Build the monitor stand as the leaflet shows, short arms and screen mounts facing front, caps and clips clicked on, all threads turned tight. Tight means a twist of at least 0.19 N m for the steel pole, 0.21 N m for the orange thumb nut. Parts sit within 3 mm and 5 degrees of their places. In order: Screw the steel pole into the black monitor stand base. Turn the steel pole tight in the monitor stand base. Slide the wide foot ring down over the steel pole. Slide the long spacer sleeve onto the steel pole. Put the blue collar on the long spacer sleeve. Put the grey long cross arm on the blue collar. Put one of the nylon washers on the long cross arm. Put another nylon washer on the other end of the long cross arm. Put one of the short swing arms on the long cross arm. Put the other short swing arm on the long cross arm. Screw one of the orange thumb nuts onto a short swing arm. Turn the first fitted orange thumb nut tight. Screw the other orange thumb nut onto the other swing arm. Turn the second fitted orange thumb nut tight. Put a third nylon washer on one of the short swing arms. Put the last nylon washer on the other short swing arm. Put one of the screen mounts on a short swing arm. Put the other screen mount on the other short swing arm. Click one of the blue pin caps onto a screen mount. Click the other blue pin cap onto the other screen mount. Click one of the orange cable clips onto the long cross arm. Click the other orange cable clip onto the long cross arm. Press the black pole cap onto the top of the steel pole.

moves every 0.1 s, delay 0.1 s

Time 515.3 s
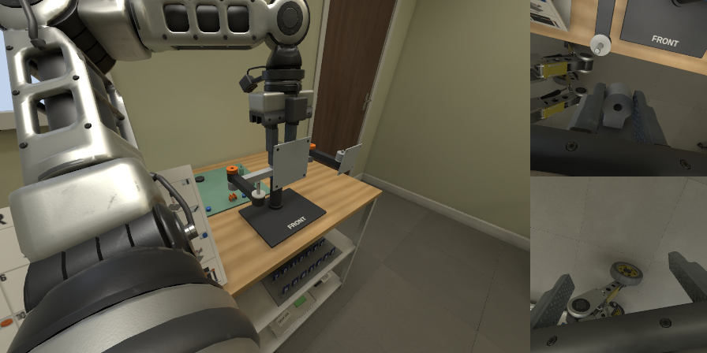C529 R582630134500600500457500410110e524540110 L507539333502600498581499558031e435489321 E555530

hold
hold
hold
hold
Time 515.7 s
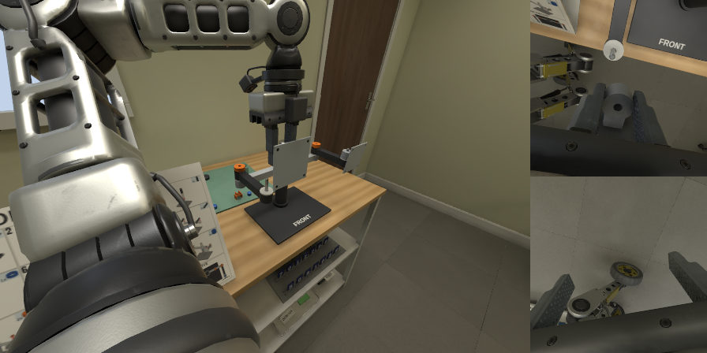C529 R582630134500600500458500409110e524540109 L507540333502600497581500558031e435489321 E555530

hold
hold
L493505503
L486510506
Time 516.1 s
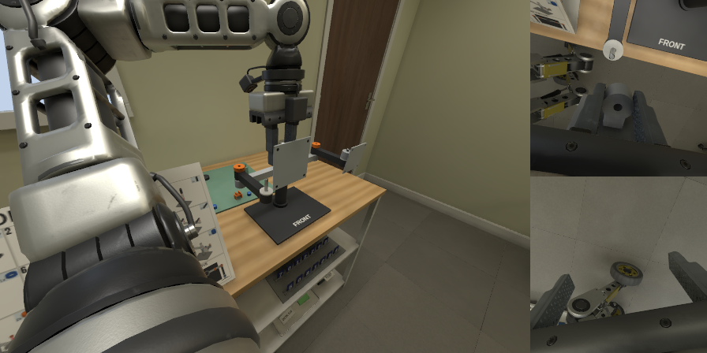C529 R582630134500600500457500409110e524540109 L506540333502600498581500558031e434490321 E555530

L484513508
L486514507
L490512505
L494509503
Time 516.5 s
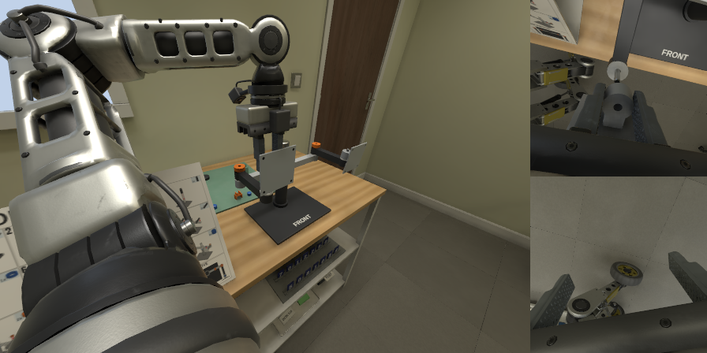C529 R582630134500600500457500409110e524540109 L500546336502600497581500558031e428497323 E555530

L497508501
L499507500
L500504500
hold
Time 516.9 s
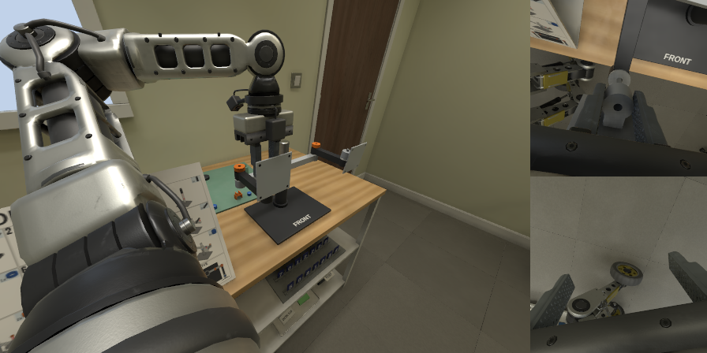C529 R582630134500600500457500409110e524540109 L499549337502600498581500558031e427499324 E555530

L500500500500499500500
hold
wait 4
L501499500
hold
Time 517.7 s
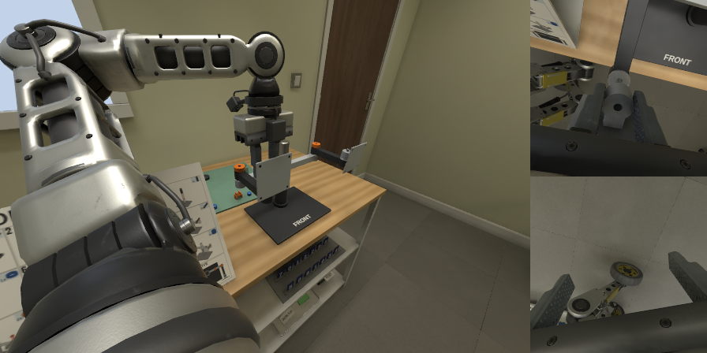C529 R582630134500600500457500409110e524540109 L499549337502600498581500559031e427499324 E555530

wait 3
L500500500
L500501500
L500503500
L500505500
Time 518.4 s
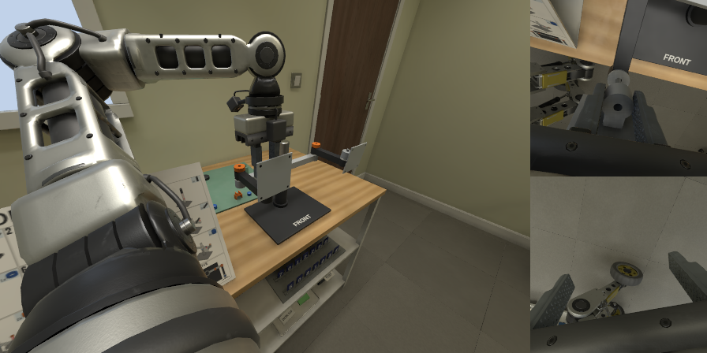C529 R582630134500600500457500409110e524540109 L499550337502600498581500559031e427499324 E555530

L500505500
L500505500
L500505500
L500505500
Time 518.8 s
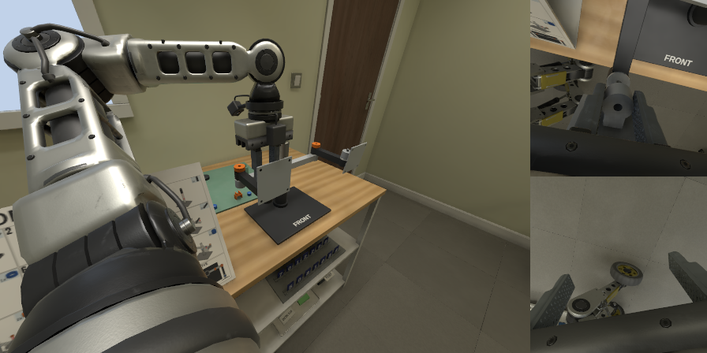C529 R582630134500600500457500409110e524540109 L499552337502600498581500559031e427500325 E555530

L499505500
L499505500e500499499
L500505500
L500505500
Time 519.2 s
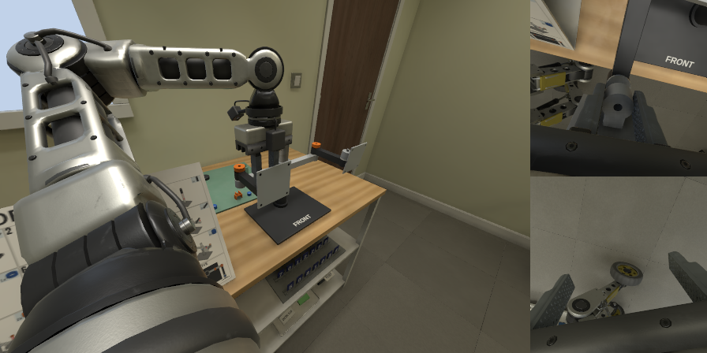C529 R582630134500600500457500409110e524540109 L499554337502600498581500559031e427500325 E555530

L500505500
L500505500
L500506500
L500505500
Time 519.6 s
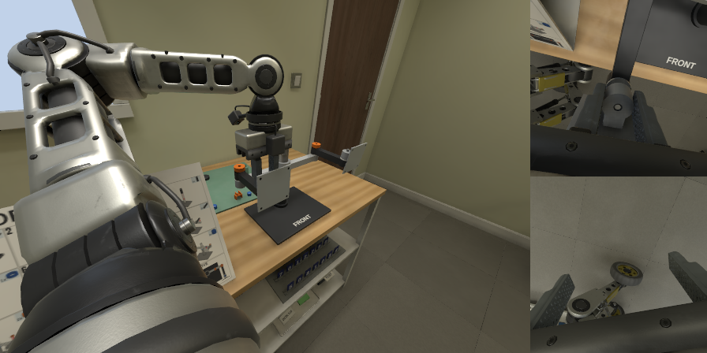C529 R582630134500600500457500409110e524540109 L499557337502600498581500559031e427501326 E555530

L500505500
L500505500
L500505500
L500505500
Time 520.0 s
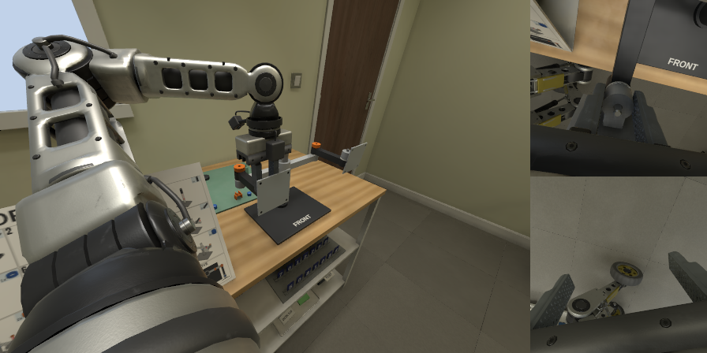C529 R582630134500600500457500409110e524540109 L499559337502600498581500559031e427502326 E555530

L500506501
L500505501
L501500501
hold
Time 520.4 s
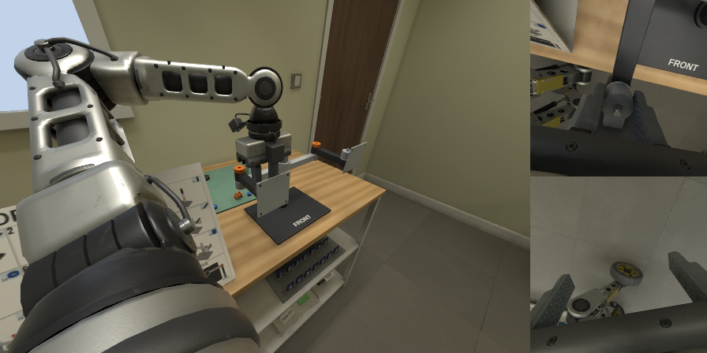C529 R582630134500600500457500409110e524540110 L499560337502600498581499559031e427503326 E555530

L500500501500500500500
hold
hold
hold
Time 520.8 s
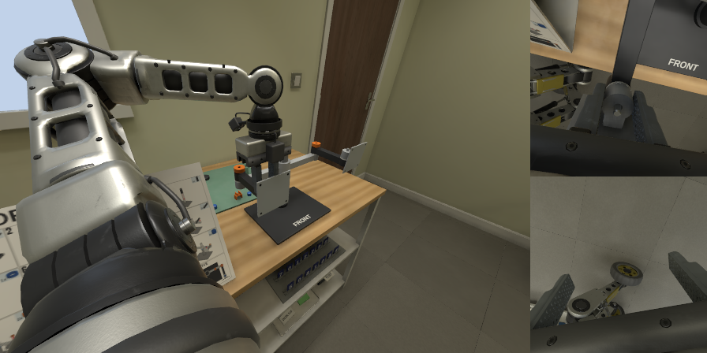C529 R582630134500600500458500409110e524540109 L499560337502600498581500559031e427502326 E555530

L501501501500500500517
hold
hold
hold
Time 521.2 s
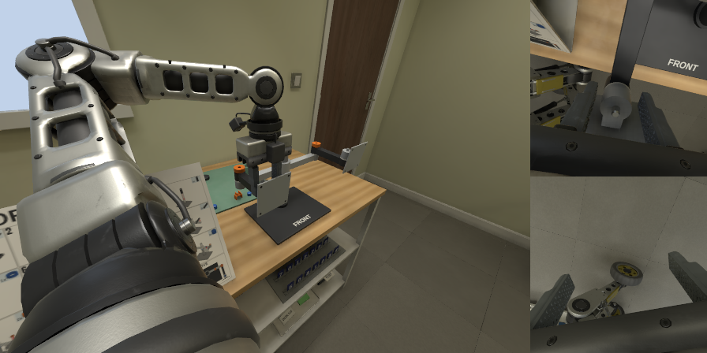C529 R582630134500600500457500409110e524540109 L499560337502600498581500559048e427502326 E555530

hold
hold
L500494500
L500481500
L495471504499498500500
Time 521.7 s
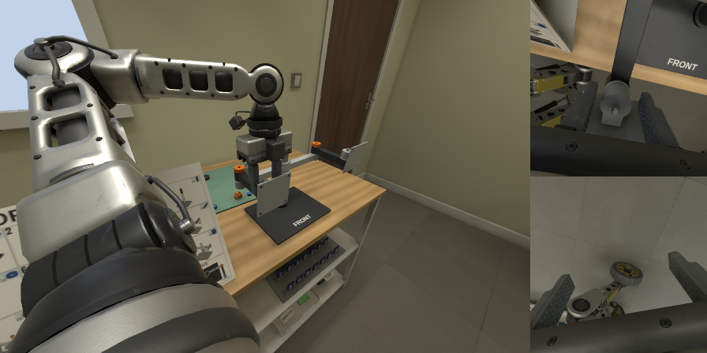C529 R582630134500600500457500409110e524540109 L499556337502600498581500559048e427501326 E555530

L485469513498494499500
L475477522497490498500e483506489
L467492529497488497500e480512489
L463502533497486497500e479513488
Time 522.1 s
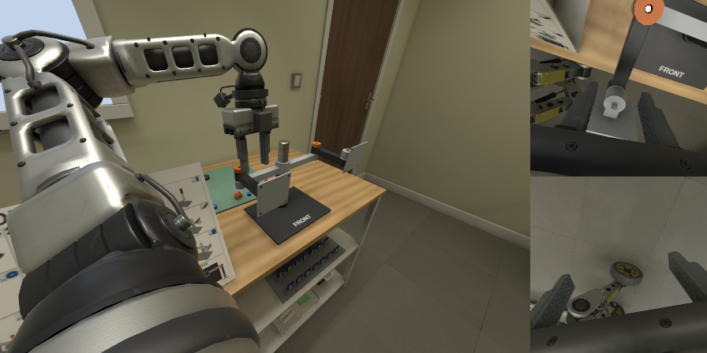C529 R582630134500600500457500409110e524540109 L489547346506600495572500569048e421504321 E555530

L462506534497485496500e483509487
L463508534497485496500e487506488
L463511534497485497500e490505491
L466520531498486497500e492505493
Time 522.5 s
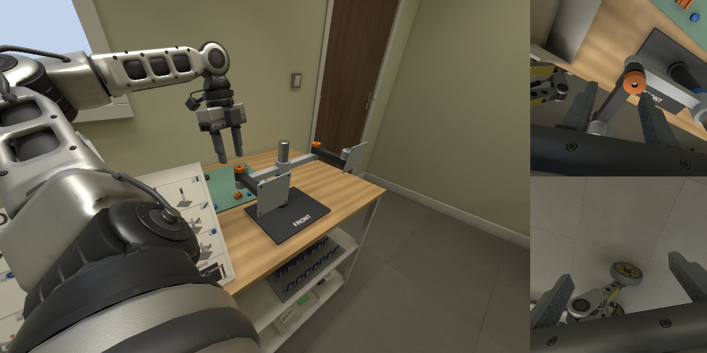C529 R582630134500600500457500409110e524540109 L473550361514599491555500584048e414507316 E555530

L472532526499489497500e493507496
L477540522499491498500e495508499
L480544519499492498500
L482546516499493498500
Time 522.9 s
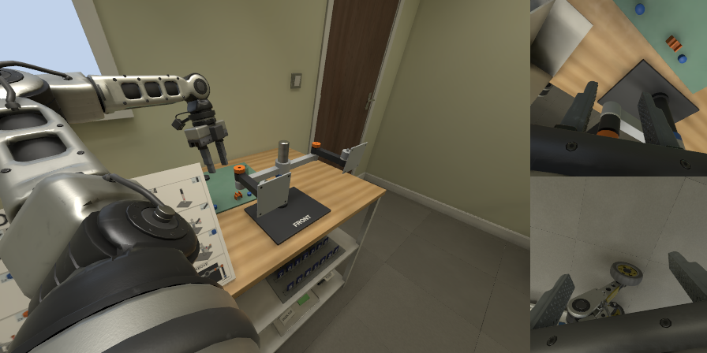C529 R582630134500600500457500409110e524540109 L462567371520598491541500591048e412511316 E555530

L484547515500494498500
L485547514500494499500
L486546513500494499500
L487541512500495499500
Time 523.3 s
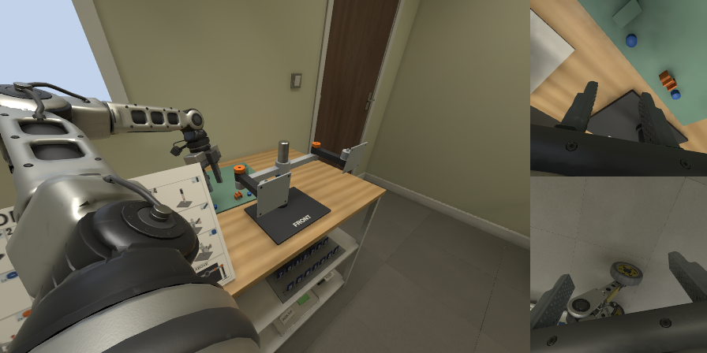C529 R582630134500600500457500409110e524540109 L455588377523597492533500595048e412517319 E555530

L490532510500496499500
L494520506500497499500
L497509502
hold
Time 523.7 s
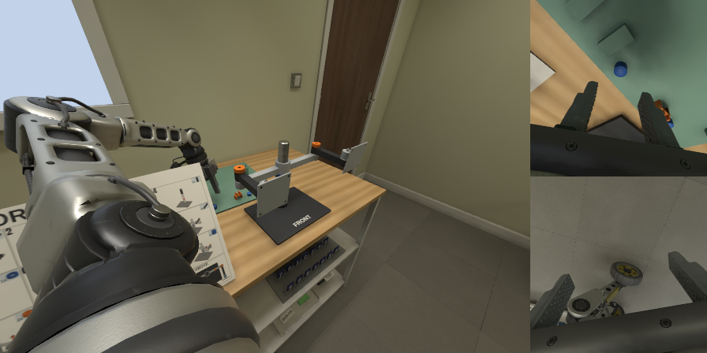C529 R582630134500600500457500409110e524540109 L452598380525597493529500596048e413520321 E555530

hold
L501509500500500500486
L501518500
L501520500
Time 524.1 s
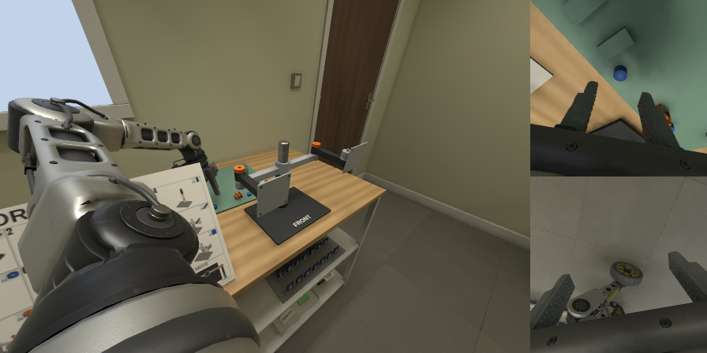C529 R582630134500600500457500409110e524540109 L452600380525597493529500596035e413520322 E555530

L500516500
L500514500
L500512500
hold
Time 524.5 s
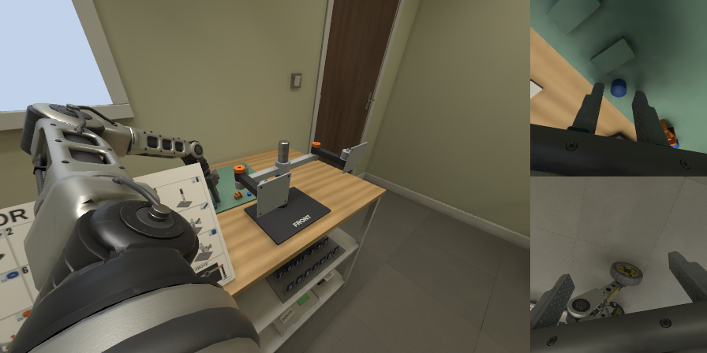C529 R582630134500600500457500409110e524540109 L453608380525597493529500596034e415523324 E555530

L500502500
hold
hold
L500500500500500500466
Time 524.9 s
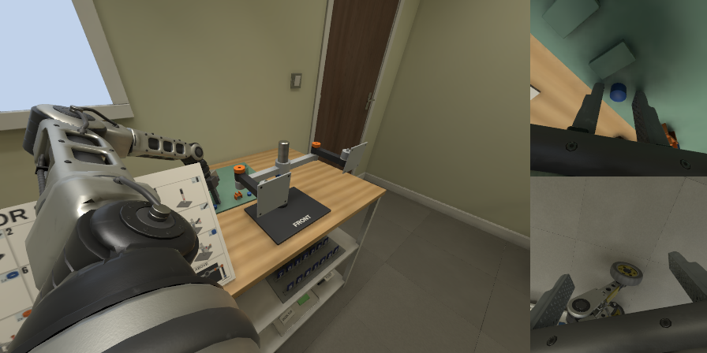C529 R582630134500600500457500409110e524540109 L452609380525597493529500596034e415523324 E555530

hold
hold
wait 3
L500497500
L501485499
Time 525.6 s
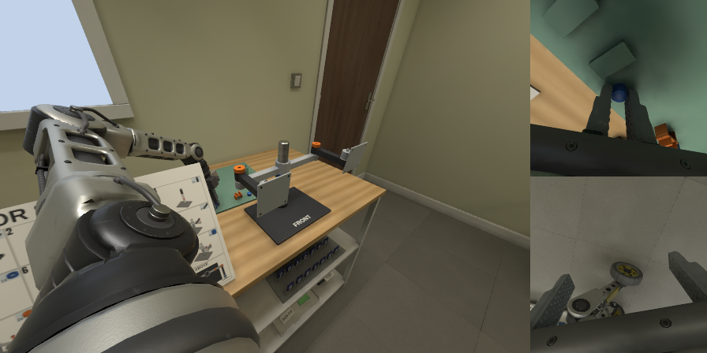C529 R582630134500600500457500409110e524540109 L453608380525597493529500596017e415523324 E555530

L502470498
L507458494500501500500
L512451490500502500500
L514448487500503500500
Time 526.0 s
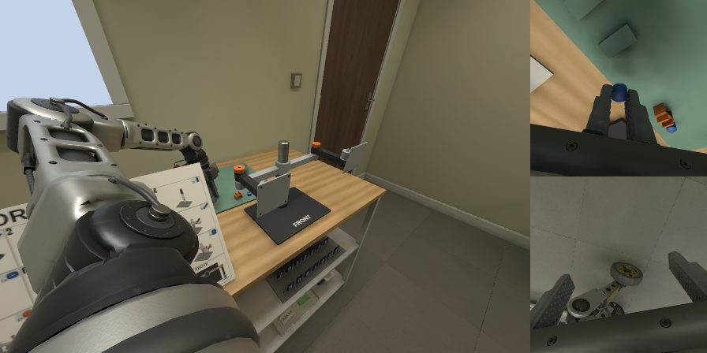C529 R582630134500600500457500409110e524540109 L455594378525597493529500596017e412518319 E555530

L515448486499503500500
L516449486499503500500e499487491
L516449486499503500500e501487493
L517449485499503499500e501490495
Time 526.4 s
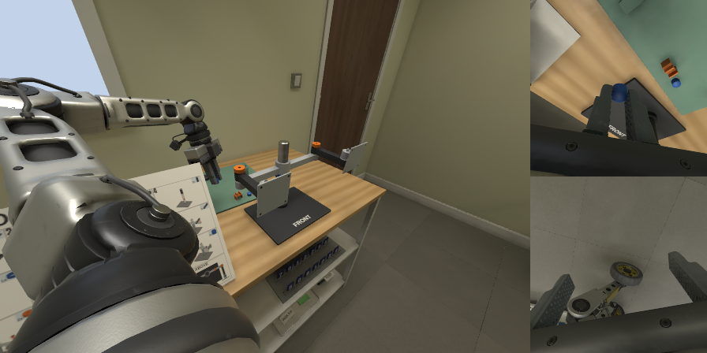C529 R582630134500600500457500409110e524540109 L461570372524597492534500594017e411511315 E555530

L518451484500504499500e502492498
L523457480500505500500e504492500
L529465475500505500500e505493502
L535476469499506500500e505495504
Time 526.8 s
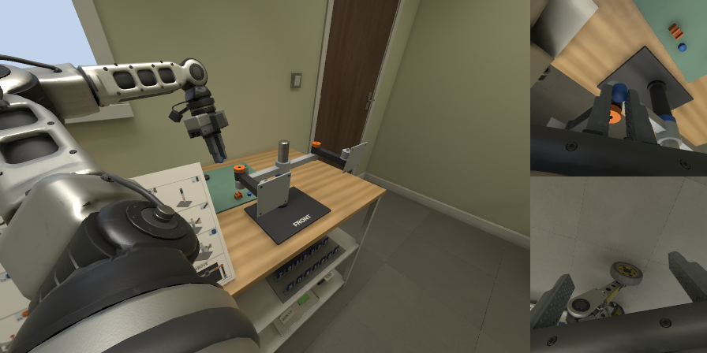C529 R582630134500600500457500409110e524540109 L471550364523597490540500592017e413508315 E555530

L539484465499508499500e507496507
L541488464499508499500e509496509
L541489464500508499500e513495512
L541490464500508499500e516493513
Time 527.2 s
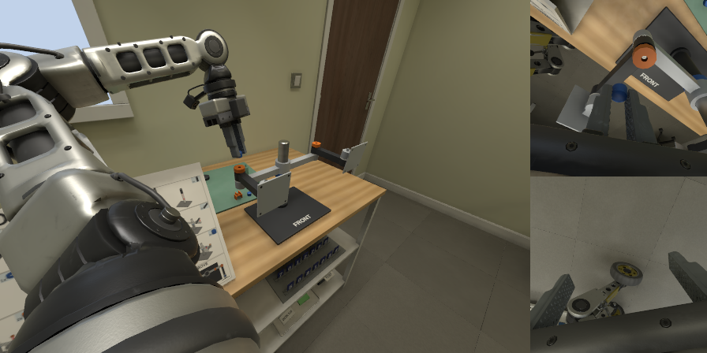C529 R582630134500600500457500409110e524540109 L485543350522597488548500588017e415506317 E555530

L539492466499507499500e519488512
L532497472499506499500
L524501479499504499500
L513502489
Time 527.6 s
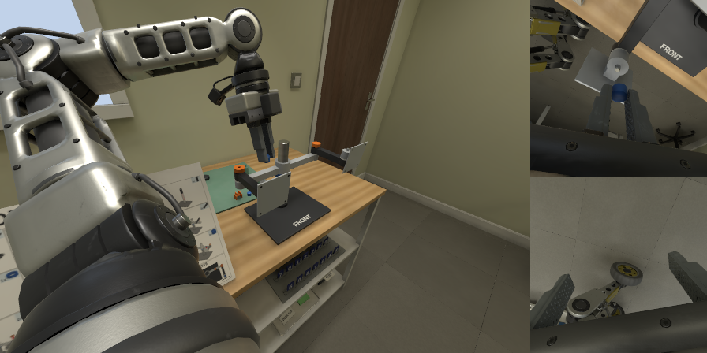C529 R582630134500600500457500409110e524540109 L501540336520597485558500582017e423501322 E555530

L505501497500501499500
L501500500
hold
L499500501
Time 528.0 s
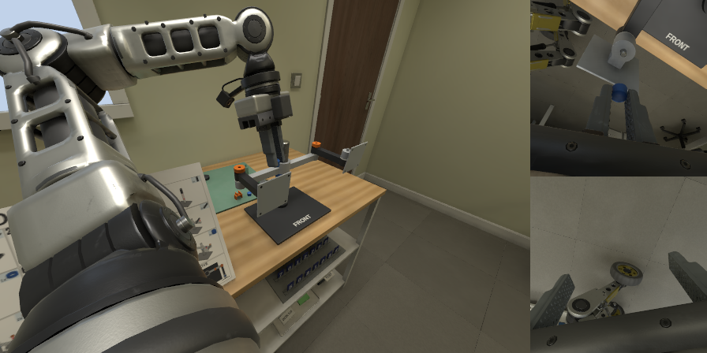C529 R582630134500600500457500409110e524540109 L505540333521597485559500580017e425500323 E555530

L492501505
L486503509
L489511507
L495518503
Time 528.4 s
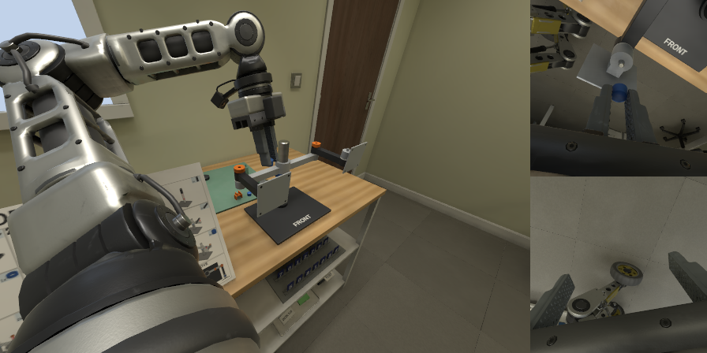C529 R582630134500600500457500409110e524540109 L501543335521596485559500580017e422504323 E555530

L499517501
L499512501
L499510500
L500509500e499500499
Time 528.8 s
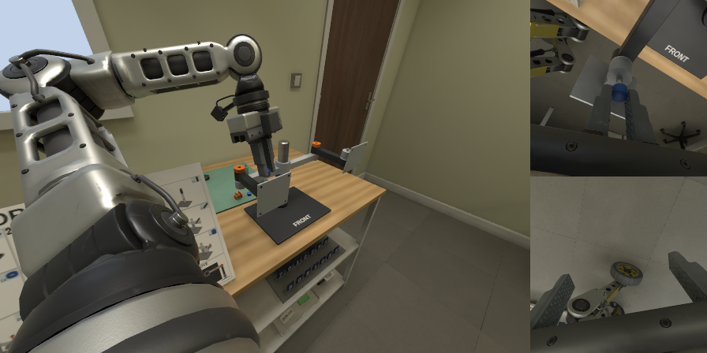C529 R582630134500600500457500409110e524540109 L500549336521597485559500580017e420507324 E555530

hold
hold
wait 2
L500501499
L500502499
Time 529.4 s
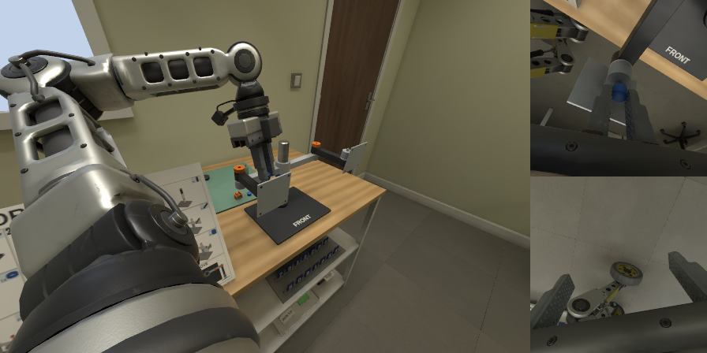C529 R582630134500600500457500409110e524540109 L500550336521597485559500580017e420507323 E555530

L500503500
L500505500
L500506500
L500506500
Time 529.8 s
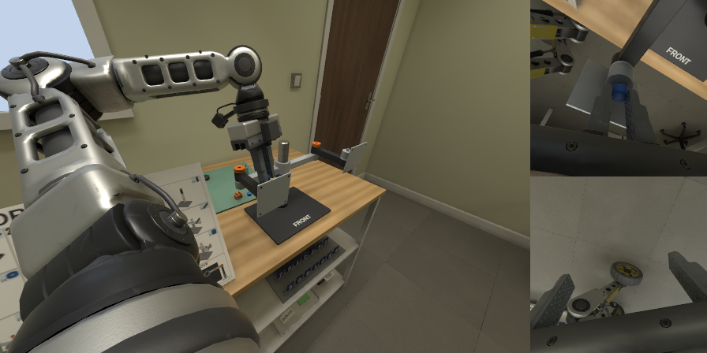C529 R582630134500600500457500409110e524540109 L500552336521597485559500580017e420508323 E555530

L500506501499500500500
L500505500
L501507501
L500500501
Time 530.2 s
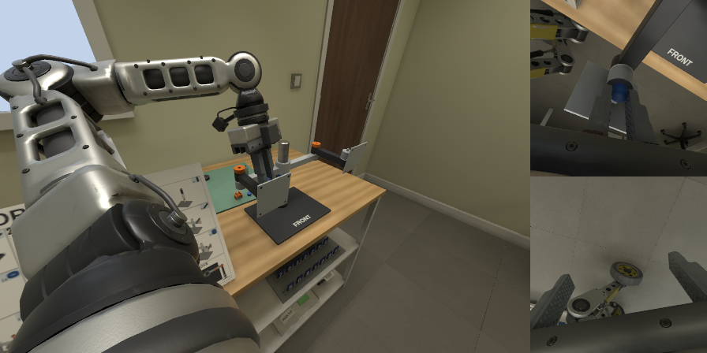C529 R582630134500600500457500409110e524540110 L500553336521596484559500580017e420508324 E555530

L500500501
hold
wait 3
L501504500
L501507500
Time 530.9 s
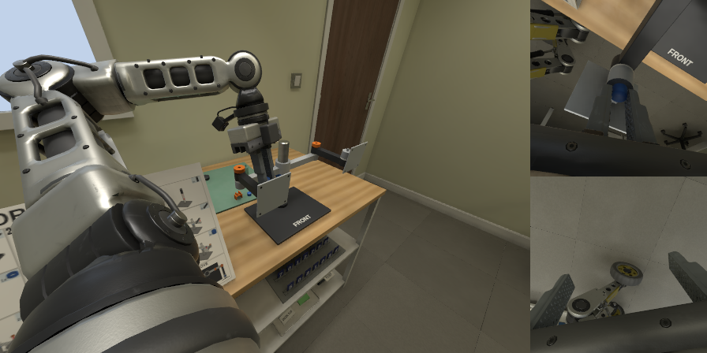C529 R582630134500600500458500409110e524540109 L500553336521596484559501580017e420508324 E555530

L501509500
L501512500
L501515500
L501517500
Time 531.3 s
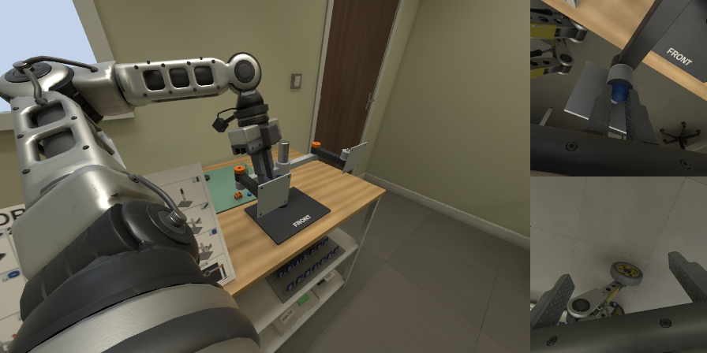C529 R582631134500600500457500409110e524540110 L500554336522596485559499581017e420509324 E555530

hold
hold
hold
L499507501
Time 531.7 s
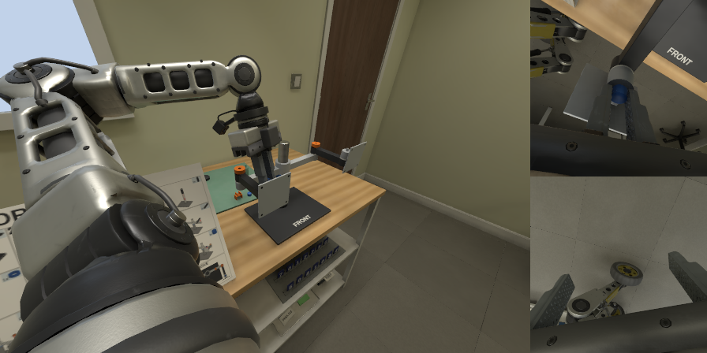C529 R582631134500600500457500409110e524540110 L501554336522596485559499581017e420509324 E555530

L498502501
L499501501
hold
L499501500
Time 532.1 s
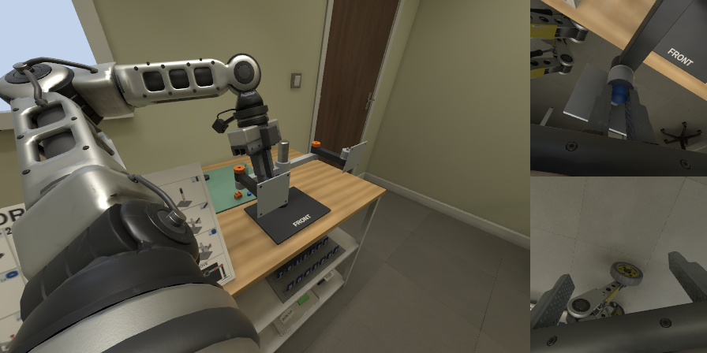C529 R582630134500600500457500409110e524540109 L500554335522596484559500580017e420509324 E555530

hold
L499501500500500501517
hold
hold
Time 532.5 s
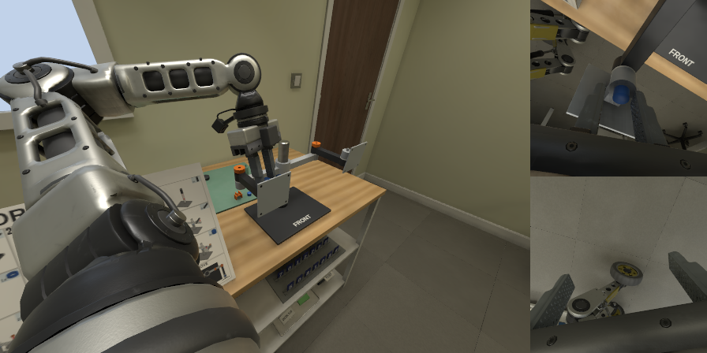C529 R582630134500600500457500409110e524540110 L500554335521597484560500580033e420509324 E555530

hold
hold
hold
L500498500
L500487501
